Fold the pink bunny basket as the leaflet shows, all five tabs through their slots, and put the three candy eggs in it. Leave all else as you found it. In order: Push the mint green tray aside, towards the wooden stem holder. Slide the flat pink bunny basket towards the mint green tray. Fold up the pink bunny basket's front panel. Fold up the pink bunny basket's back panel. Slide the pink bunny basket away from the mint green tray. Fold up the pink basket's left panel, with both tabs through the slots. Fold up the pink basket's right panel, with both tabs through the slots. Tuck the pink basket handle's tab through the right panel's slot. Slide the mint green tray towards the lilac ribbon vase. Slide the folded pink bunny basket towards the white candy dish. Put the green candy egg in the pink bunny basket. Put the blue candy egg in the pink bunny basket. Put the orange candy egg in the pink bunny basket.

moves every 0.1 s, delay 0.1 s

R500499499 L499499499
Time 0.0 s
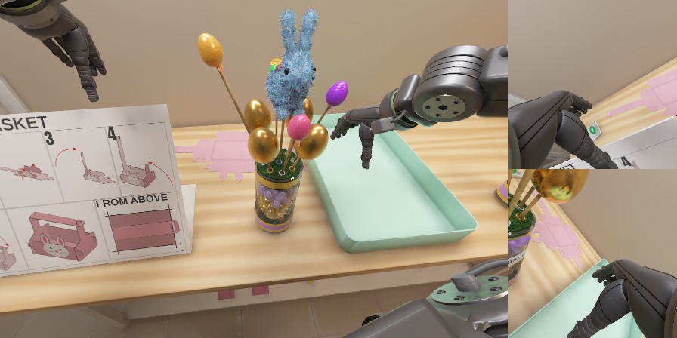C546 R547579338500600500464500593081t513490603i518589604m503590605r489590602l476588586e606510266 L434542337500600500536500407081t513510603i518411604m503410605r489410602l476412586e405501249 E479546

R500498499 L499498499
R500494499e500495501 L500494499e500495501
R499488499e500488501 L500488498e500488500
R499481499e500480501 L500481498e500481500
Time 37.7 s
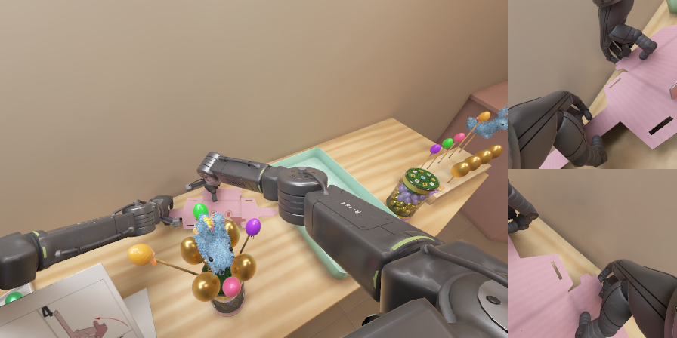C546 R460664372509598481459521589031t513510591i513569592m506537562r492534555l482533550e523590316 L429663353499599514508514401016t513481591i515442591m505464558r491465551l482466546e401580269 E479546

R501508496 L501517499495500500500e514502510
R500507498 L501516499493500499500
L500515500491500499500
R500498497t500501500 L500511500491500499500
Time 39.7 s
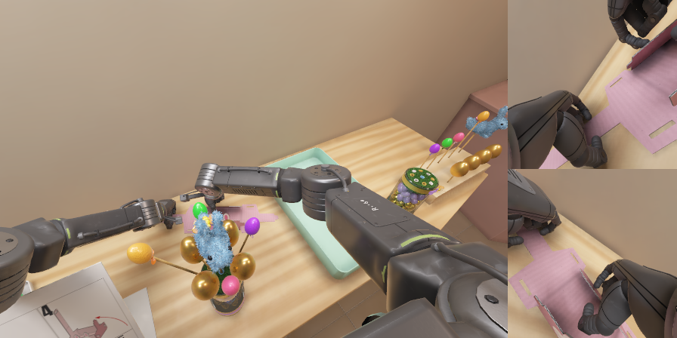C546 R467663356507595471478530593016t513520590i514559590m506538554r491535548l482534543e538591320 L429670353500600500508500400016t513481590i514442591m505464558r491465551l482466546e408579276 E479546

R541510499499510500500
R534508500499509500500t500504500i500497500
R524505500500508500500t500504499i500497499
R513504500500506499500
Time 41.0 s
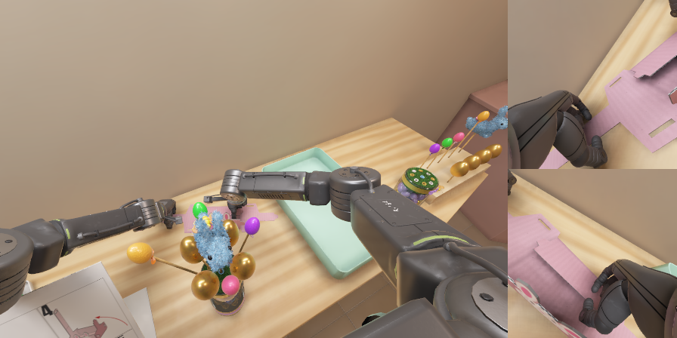C546 R481667355503595469493531595005t516527591i515551590m506537558r492535551l482534546e549592320 L429670353500600500508500400016t513481590i514442591m505464558r491465551l482466546e408580275 E479546

hold
Lt501497500i500505499
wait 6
R501497501
R502490502501500500500
R502483505503500501500
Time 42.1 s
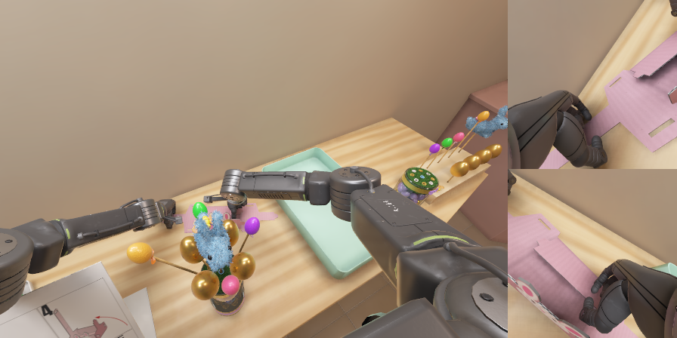C546 R481666356503595469493531595002t516529590i515549590m506537558r492535551l482534546e549592320 L429670353500600500508500400016t513481590i514442591m505464558r491465551l482466546e408580275 E479546

R501479508506500501500t499503499i500499500
R499479512509500501500
R498481515511500501500t500502500i500498500m500500499r500500499
R498482513513500501500
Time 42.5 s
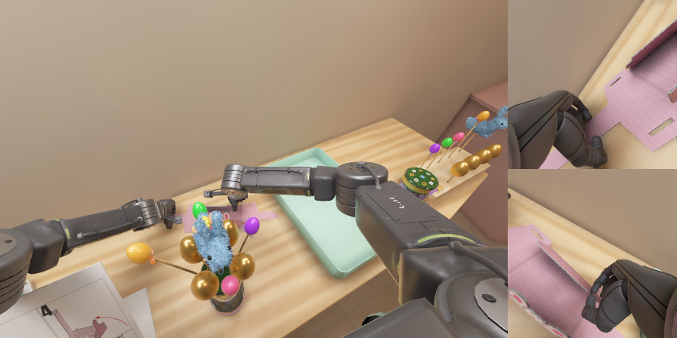C546 R482659360502598478493522597000t515532589i516548590m506537558r492535551l482534546e551589321 L429670353500600500508500400016t513481590i514442591m505464558r491465551l482466546e408579275 E479546

R499481506514500501500t500502500i500497500r500500499
R501483496514500501500t500503499i500497499m500501498r500500498l500500499
R502486486514500501500t499497502i499501502m500500506r500499505l500499504e512498499
R502491484511500501500e510499499
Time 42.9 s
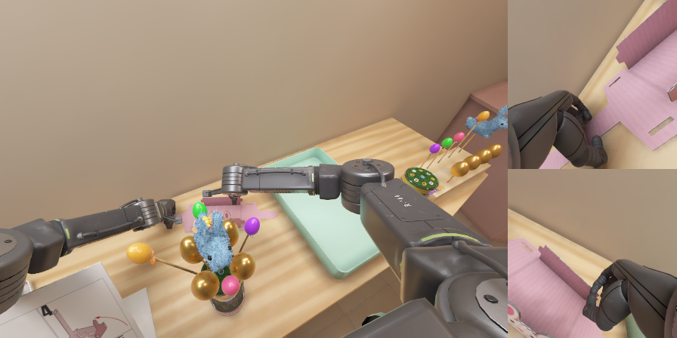C546 R482654361501600492492508599000t515534589i516546590m506537556r492535550l482534546e553588321 L429670353500600500508500400016t514481590i514442591m505464558r491465551l482466546e408579275 E479546

R501495488
Ri500501500
hold
hold
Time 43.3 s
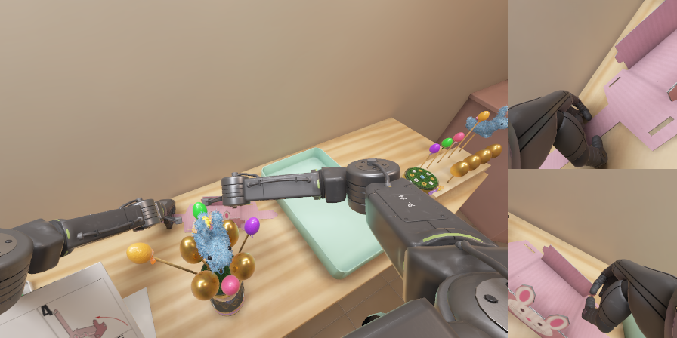C546 R482652358500600500492500600000t514530591i515549592m506537563r492534556l482533550e556588321 L429670353500600500508500400016t514481590i514442591m505464558r491465551l482466546e408580275 E479546

hold
hold
hold
R499501500
R499501501
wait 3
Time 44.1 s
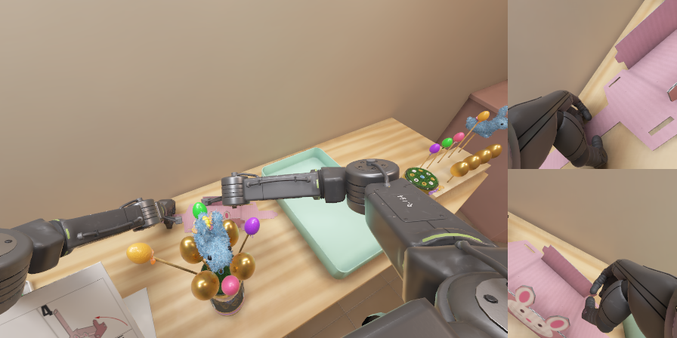C546 R482653358500600500492500600000t514530591i515549592m506537563r492534556l482533550e556588321 L429670353500600500508500400016t514481590i514442591m505464558r491465551l482466546e408580275 E479546

R483499505495495499500t500497500i499503500
R465498511489490497500t500491501i499508500
R451497516485486497500t500490501i499510500
R448496516484485497500
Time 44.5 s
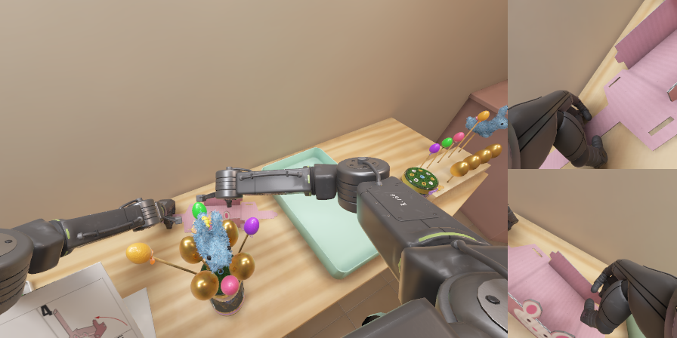C546 R475653360502600492486508599008t514525591i515554592m506537563r492534556l482533550e551588321 L428670353500600500508500400016t514481590i514442591m505464558r491465551l482466546e407580275 E479546

R453500514486486498500t500497499
R462506511488489498500t500499499
R476515507493493499500
R488522502
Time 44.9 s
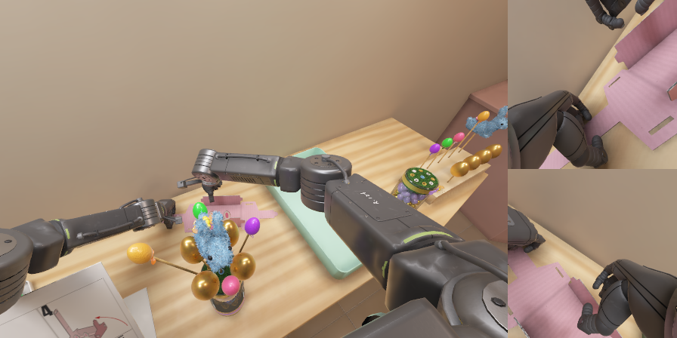C546 R461654364508597477472525593015t514520591i514559592m506537563r492534556l482533550e533586321 L429670353500600500508500400016t514481590i514442591m505464558r491465551l482466546e408579275 E479546

R497519495
R500511489t500502500i500497500
R502504484499501500500t500503499i500497499m500500499e507501501
R504502482498502500500t500502500i500498500m499500500
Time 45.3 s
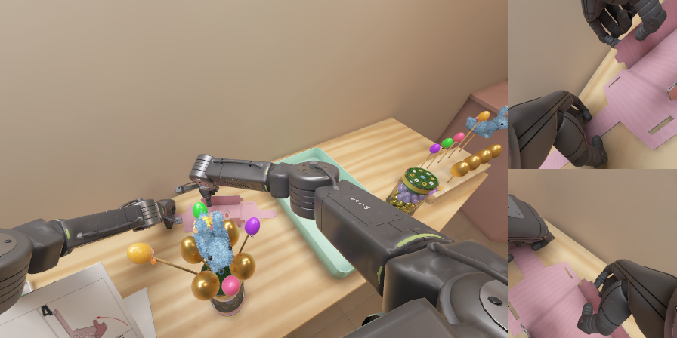C546 R459659362508597475471526592014t514521591i514558592m506537563r492534556l482533550e527588319 L429670353500600500508500400016t514481590i514442591m505464558r491465551l482466546e408579275 E479546

R507504482497503500500t500500499i500499500
R511507483497505499500t500503499i500496499m500500499r500500499l500500499
R517511485497507499500m500500497r500500497l500500498
R524513488497508499500i501496499
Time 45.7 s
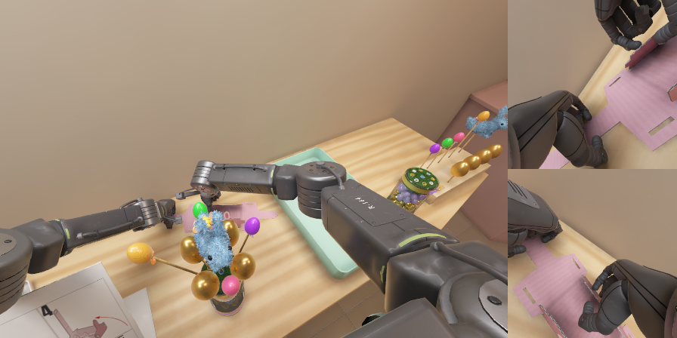C546 R461661357508596472474529592010t514524590i515555591m505537562r492534555l482533549e531589320 L429670353500600500508500400016t514481590i514442591m505464558r491465551l482466546e408579275 E479546

R533514492498509500500t500503499i500497499m500500497r500500498l500500498
R540513496499510500500t500503499i500497499m500500497r500500498l500500498
R542511498499511500500t501504499i501497499r500500498
R538508499499510499500t501504499i501496499m500500498r500500498l501501498
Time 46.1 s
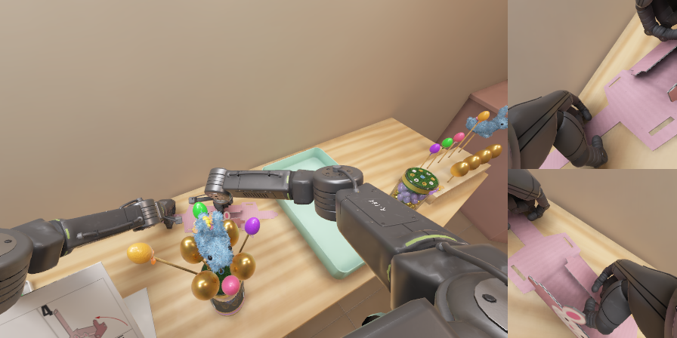C546 R472665354505595470485530594004t514527589i515551589m505537558r492534552l482533547e540591320 L429670353500600500508500400016t514481590i514442591m505464558r491465551l482466546e408579275 E479546

R528506499500509499500t501504499i501496499m500501498r500501498
R518504499500507500500t500504499i500496499
R509502499t500505499i500496499r500501499l500500499e505498501 L500503498
R504501499t500505499i500496500m500500499r500501498l500500499
